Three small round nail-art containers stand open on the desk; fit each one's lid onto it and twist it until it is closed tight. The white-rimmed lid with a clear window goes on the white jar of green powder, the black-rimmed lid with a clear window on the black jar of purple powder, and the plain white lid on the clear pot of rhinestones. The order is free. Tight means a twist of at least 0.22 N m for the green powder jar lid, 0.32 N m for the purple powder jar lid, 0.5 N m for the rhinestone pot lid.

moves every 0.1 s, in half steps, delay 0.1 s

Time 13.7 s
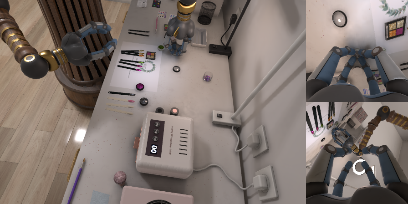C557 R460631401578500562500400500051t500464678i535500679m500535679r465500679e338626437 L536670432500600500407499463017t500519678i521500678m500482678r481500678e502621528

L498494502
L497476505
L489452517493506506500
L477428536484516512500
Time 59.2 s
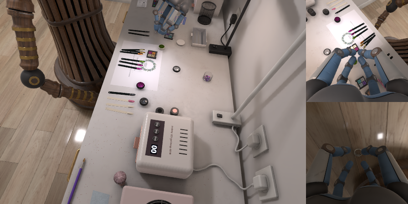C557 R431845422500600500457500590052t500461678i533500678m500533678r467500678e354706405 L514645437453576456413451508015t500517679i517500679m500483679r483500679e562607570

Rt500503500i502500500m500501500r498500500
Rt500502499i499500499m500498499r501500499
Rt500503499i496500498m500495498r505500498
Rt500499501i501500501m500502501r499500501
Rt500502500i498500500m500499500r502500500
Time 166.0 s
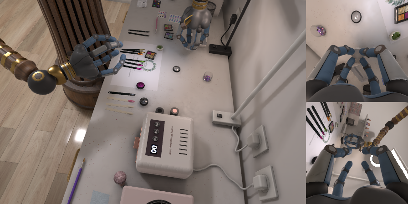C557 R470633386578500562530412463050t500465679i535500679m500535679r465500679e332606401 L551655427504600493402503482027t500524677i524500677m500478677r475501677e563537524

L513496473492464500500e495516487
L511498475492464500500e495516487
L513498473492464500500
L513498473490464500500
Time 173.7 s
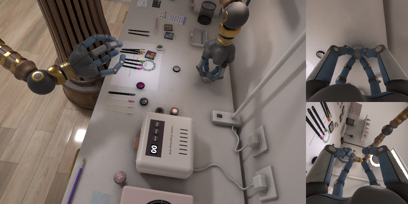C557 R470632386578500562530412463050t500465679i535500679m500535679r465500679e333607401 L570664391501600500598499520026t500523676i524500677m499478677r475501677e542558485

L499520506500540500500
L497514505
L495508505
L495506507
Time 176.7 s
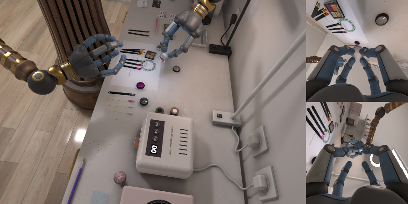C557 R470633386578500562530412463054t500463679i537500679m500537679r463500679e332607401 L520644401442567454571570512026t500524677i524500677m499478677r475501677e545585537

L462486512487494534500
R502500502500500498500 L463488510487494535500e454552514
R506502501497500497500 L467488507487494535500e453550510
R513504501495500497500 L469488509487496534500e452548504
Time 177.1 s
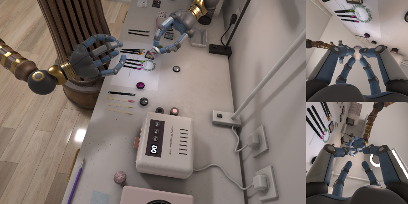C557 R471633386578500562529412463054t500463679i537500679m500537679r463500679e333607401 L511640403430545444550586507026t500524677i524500677m499478677r475501677e535598543

R517506502493500495500 L471490508487498534500e451546500
R522506508492500493500 L473492508488498531500e454538496
R527506511492502493500 L477494507489498527500
R532504516492502493500 L483494506491500523500
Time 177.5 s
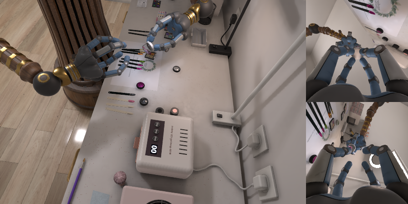C557 R474634387578500562526409467054t500463679i537500679m500537679r463500679e336607401 L505637404424521439527596500026t500524677i524500677m499478677r475501677e524608545

R533504520493500495500 L482496504492500520500
R533502521493500495500e525502495 L486496503495500515500
R531502522e522502495 L491496504497500513500
R529500522497500497500 L493496504496500509500
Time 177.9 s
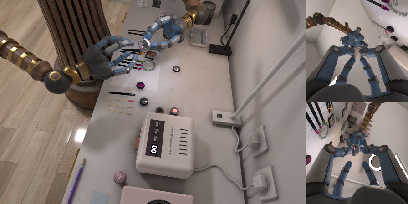C557 R482635390578500562522407472054t500463679i537500679m500537679r463500679e342609401 L502636405422506438512599494026t500524677i524500677m499478677r475501677e517613544

R525498521 L494496501497500507500
R520498518498502498500 L496498501
R516498515
R510498510
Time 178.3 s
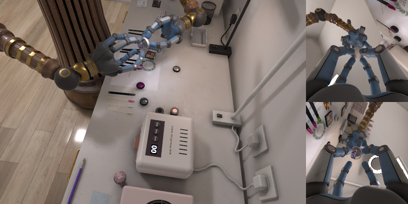C557 R488635395578500562520406474054t500463679i537500679m500537679r463500679e345610402 L501635405422501438507600493026t500524677i524500677m499478677r475501677e515614543

R506498507
R501500506
hold
R498498502
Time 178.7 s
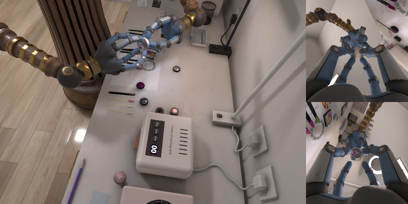C557 R490635396579500562520406474054t500463679i537500679m500537679r463500679e346611403 L501635405422501438507600493026t500524677i524500677m499478677r475501677e515614543

hold
hold
hold
R498500500t500505500i495500500m500496500r506500500
R498502498t500510500i489500500m500490500r511500500 L498498502
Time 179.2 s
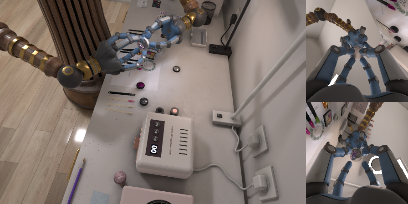C557 R490635396579500562520406474054t500463679i537500679m500537679r463500679e346611403 L501635405422501438507600493026t500524677i524500677m499478677r475501677e515614543

Rt500504500i498500499m500497500r503500499
Rt500509496i486500494m500487495r514500494
Rt500502500i497500500m500498500r504500500
Rt500503501m500497501
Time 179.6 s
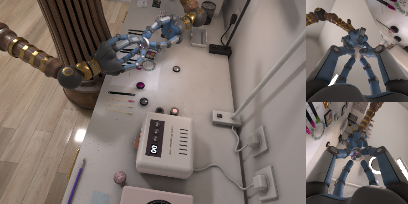C557 R490636396579500562520406474038t500471678i529500678m500529678r472500678e346611403 L501635405422501438507600493026t500524677i524500677m499478677r475501677e515614543

Rt500501502i503500502m500500502r495500502
R500498502t500503498i494500497m500495497r506500497
Rm500495497
Rt500504498i492500497m500494497r509500497
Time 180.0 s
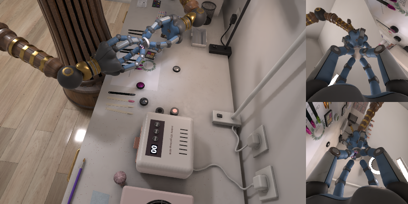C557 R490636396579500562520406474031t500475679i526500678m500525678r474500678e346611403 L501635405422501438507600493026t500524677i524500677m499478677r475501677e515614543

Rt500504499i495500499m500496499r505500499
Ri495500499r505500499
Rt500502499i494500498m500497499r506501498
Rt500502499i493500497m500496499r507501497
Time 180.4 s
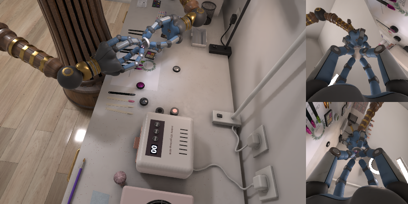C557 R489636395579500562520406474023t500479677i522500677m500521676r478499677e346611403 L501635405422501438507599493026t500524677i524500677m499478677r475501677e515614543

Rt500502499i492500496m500495498r508501496
Rt500496503i504500502m500505504r496501502
Rt500495503m500506504r495501502
Rt500495503i505501503
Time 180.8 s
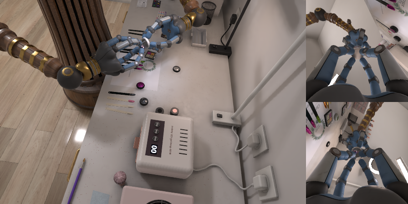C557 R489636395579500562520406474022t500479676i522500677m500521676r479499678e346611403 L501635405422501438507599493026t500524677i524500677m499478677r475501677e515614543

Rm500502500r496501501
Rt500497501m500500499r499500500
Rt500497502r501500500
Ri499500499
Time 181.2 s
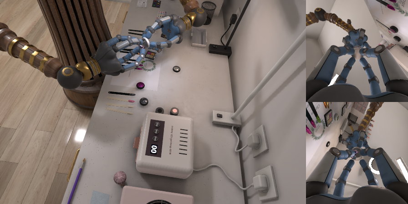C557 R490636395579500562520406474029t500476678i526500680m500525679r474500679e346611403 L501635405422501438507600493026t500524677i524500677m499478677r475501677e515614543

Rt500497501
hold
Ri499500499
hold
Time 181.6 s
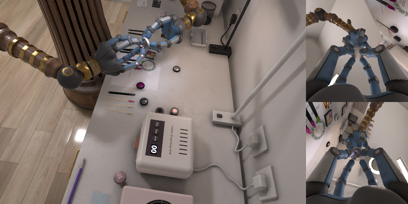C557 R490636395579500562520406474032t500473680i526500679m500525679r475500679e346611403 L501635405422501438507600493026t500524677i524500677m499478677r475501677e515614543

Rt500501500
Ri498499500r501500499
R501498504t500502500 L496498499t500490495i483500491m501516491r517499491
R506498507 L491498496
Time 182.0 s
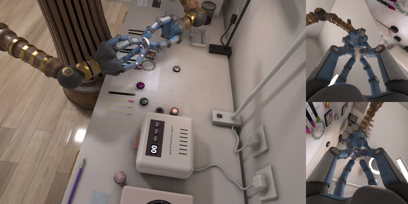C557 R490636396579500562520406474032t500473680i526500679m500525679r475500679e346611403 L501635405422501438507600493026t500524677i524500677m499478677r475501677e515614543

R508498510t500502499e510496492 L487500495
R511498514r501499500 L482500492t500491495i484500491m501515491
R516498517i498499499 L477500489i485500492r516499492
R519498521t500503499m500499500 L475498487m501515492
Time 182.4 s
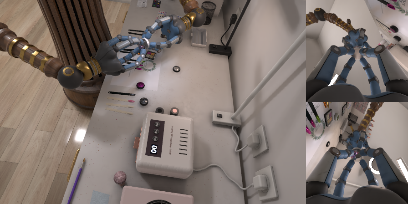C557 R490636396579500561520406474033t500473680i526500679m500526679r474500679e346610402 L501635404422501437507599493026t500524677i524500677m499478677r475501677e515615543

R519498521i495500498m499497500 L475500489i484500491m501515491
R513498514t500505498i495501498r504499498 L482500492
R514498517i494501498m499495499r505499498 L480500492m501516491r517499491
Rt500506498 L478498492t500490494i482500490m501517490r518499490e506496489
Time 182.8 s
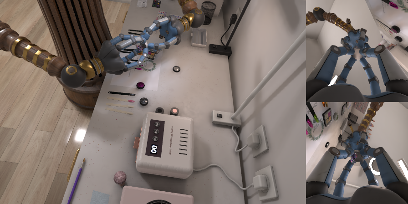C557 R492636397579500562520406474035t500473680i527499679m500528680r473500680e348611402 L499635403422501437507600493026t500524676i524500676m499478677r475501677e514615542

Ri494501498m499494498r506499498 Lt500488494i481500490m501519489r520499489
Rt500506498i493502498 L478500492498502500500t500488493i480500489m501520488r521499488
Rt500506498m499493498r507498498 Lt500486493i478500488m501522487r523499487
Rt500507498i492502498
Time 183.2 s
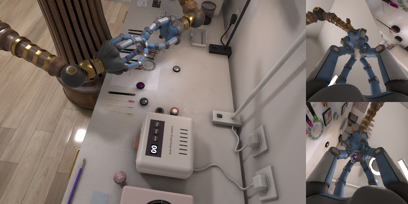C557 R492636397579500561520405474035t500473680i527499679m500528680r473500679e348611403 L499635403422500437507599493026t500524676i524500676m499478676r475501677e515614542

Rm499492498r508498498 Lt500486492i477500487
Rt500507497i491502497m499491497 Lr524499487
R512496518t500508497r509498497
Rm498490496 Lt500487493i478500488r523499487
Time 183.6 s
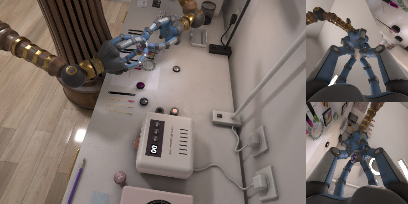C557 R492636397579500561520405474035t500474680i527500680m500528680r473500680e348611403 L499635403422500437507599492026t500524676i524500676m499478677r475501677e515614542

Rt500508496i490502496
Rm498489496r510498496 L481500496
Rt500509496 L488500501
Ri489502495m498489495 L493500504i479500488m501521488r522499488
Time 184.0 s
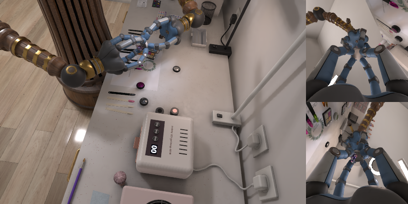C557 R492636397579500561520405474034t500474679i527500680m500527680r473500680e348611403 L499635403422500437506600492026t500524676i524500676m499478677r475501677e515614542

Rm498488495r511498495 L497500507
L499500506
Rt500510495i488502495m498488494r512498495 L501500506
Rt500511495m498487494 L501498506t500488493i480500489m501520488r521499488
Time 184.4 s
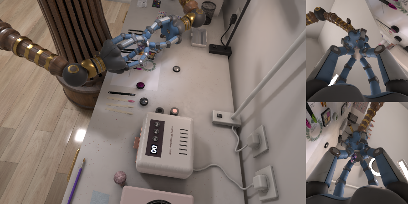C557 R493636399579500562520405474034t500473680i527500680m500527680r473500680e348611403 L500635404422500437506600492026t500523676i524500676m499478677r475501677e515615543

hold
Ri487503494r513498494
Rt500512495m498486493
Ri486503494
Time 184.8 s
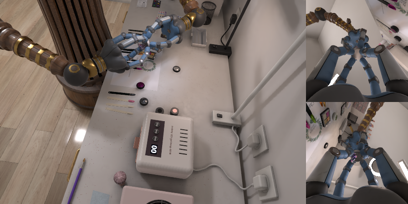C557 R494636399579500562520405474034t500473680i527500680m500527680r473500680e348611403 L501635405422500438506600492026t500523676i524500677m499478677r475501677e515615543

Rt500511494i487503493m498487492r512498493
Rt500504494i494503494m498493493r506498494
Rt500503494i495503494m498494493r505498494
Rt500502495i496503494m498495494r504498494
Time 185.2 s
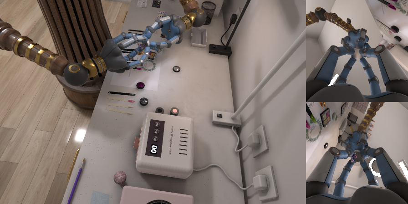C557 R494636399579500562520405474035t500473679i527500679m500527679r473500679e349611403 L501635405422500438506600492026t500523676i524500677m499478677r475501677e515615543

Rt500502497i496503496m498496496r503499496
Rt500501499i497503498m498497498r502499498
Rt500499500i498501499m500498499r502500499
R493498495t500506498i489500496m500490496r511501496 Lt500489494i481500489m501519489r520499489
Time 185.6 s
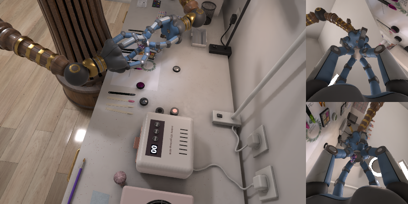C557 R494636399579500562520405474036t500472676i528500676m500527675r472499675e349611403 L500635405422500438506600492026t500523676i524500677m499478677r475501677e515615543

R490498494t500514494i478500489m501479490r521501490
R486500491t500519491i472500485m500474486r527500486
R481500486t500516492i475500486m500477487r524500487
R478498482t500513494i479500489m500481490r519500490 Li481500490
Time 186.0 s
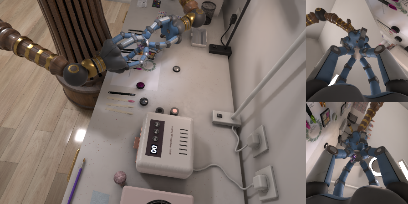C557 R493636399579500562520406474033t500473676i527500676m500526675r474500676e348611403 L500635405422500438506599492026t500524677i524500677m499478677r475501677e515615543

R480498484t500509496i485500493m500486494r514500493 Lt500492496m501512493r515499492
R489498494t500505498i490500496m500491497r509501496e497492488 Lt500512507i516499509m501483509r485499509
R493500497t500503499i493500497m500495498r506501498e502492489 Li516499509
Rt500502499i496500498m500497499r503501499e505496495 Lr487499507
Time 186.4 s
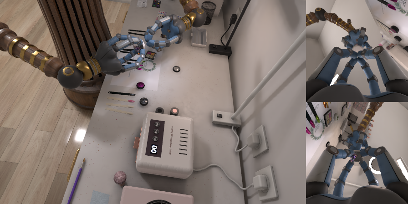C557 R490636396579500562520406474034t500472677i527500677m500526676r474499676e346610402 L501635405422500438506599492008t500516673i513501672m500488671r487501672e515615543

Rt500501500i498500499m500499500r502501500
Rt500499500i499500500m501501500r500501500
Ri500500501m501501500
Rt500499500m500501500r499500500
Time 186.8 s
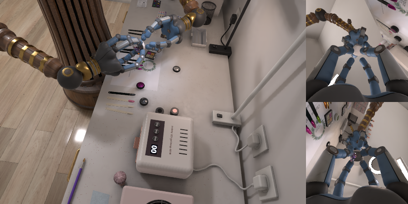C557 R489636395579500562520406474037t500471677i528500677m500527677r472500677e346610402 L501635405422500438506599492033t500526679i526500679m500474678r474500679e515614543

Rt500499501i501500500m500501501
Rm500502501r499500501
Ri501500500r499500501
hold
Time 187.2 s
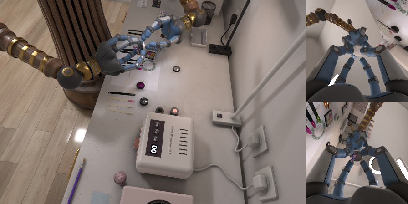C557 R489636395579500562520406474040t500469678i529500678m500529678r471500678e346610402 L501635405422500438506599492033t500526679i526500679m500474678r474500679e515614543

Ri501500500r499500500
hold
Rm500501500
hold
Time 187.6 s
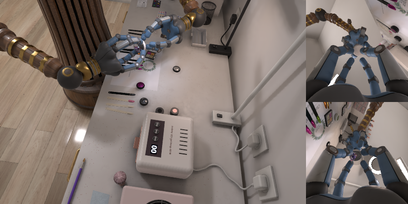C557 R489636395579500562520406474041t500469678i530500678m500530678r470500678e346610402 L501635405422500438506599492033t500526679i526500679m500474678r474500679e515614543

hold
Rt500499500
hold
hold
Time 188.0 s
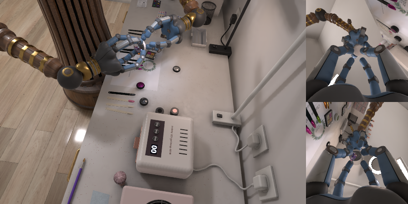C557 R489636395579500562520406474042t500469678i530500678m500531678r469500678e346610402 L501635405422500438506599492033t500526679i526500679m500474678r474500679e515614543

Rt500501500
Ri499500500m500498500r501500500
Rt500502499r502500499
Rm500499500
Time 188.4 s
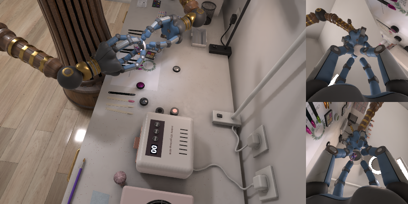C557 R489636395579500562520406474042t500469679i530500678m500530678r469500678e346610402 L501635405422500438506599492033t500526679i526500679m500474678r474500679e515614543

Rr501500500
Rt500499500i501500500m500501500r499500500
hold
hold
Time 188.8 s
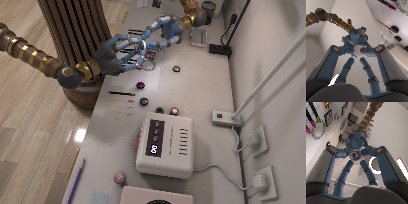C557 R489636395579500562520406474040t500470678i530500678m500529678r470500678e346610402 L501635405422500438506599492033t500526679i526500679m500474678r474500679e515614543

Rt500501500i499500500r501500500
Rt500503500i496500499m500496499r504500499
Rt500504499i494500498m500495498r505500498
Rt500498501i503500501m500503501r497500501
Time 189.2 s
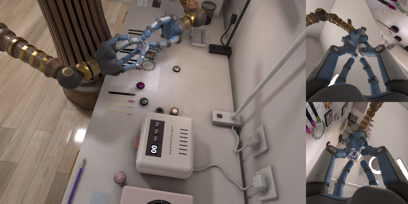C557 R489636395579500562520406474040t500470678i529500678m500530678r471500678e346610402 L501635405422500438506599492033t500526679i526500679m500474678r474500679e515614543

hold
hold
hold
hold
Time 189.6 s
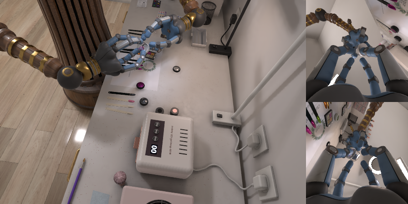C557 R489636395579500562520406474044t500468679i531500678m500532679r469500678e346610402 L501635405422500438506599492033t500526679i526500679m500474678r474500679e515614543

hold
hold
hold
hold
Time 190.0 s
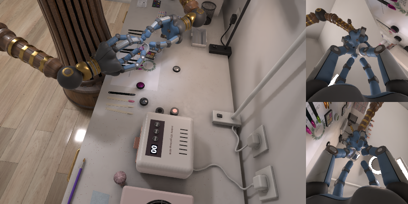C557 R489636395579500562520406474044t500468679i532500679m500532679r468500678e346610402 L501635405422500438506599492033t500526679i526500679m500474678r474500679e515614543

L498496500
L496494499
L496492499
L493492497
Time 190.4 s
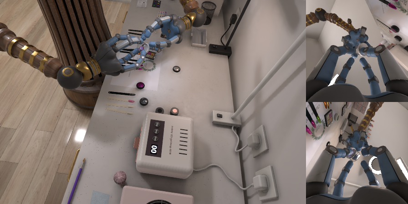C557 R489636395579500562520406474044t500468679i532500679m500532679r468500678e346610402 L501635405422500438506599492033t500526679i526500679m500474678r474500679e515614543

L493492497
L493492497
L493490497
L493490497
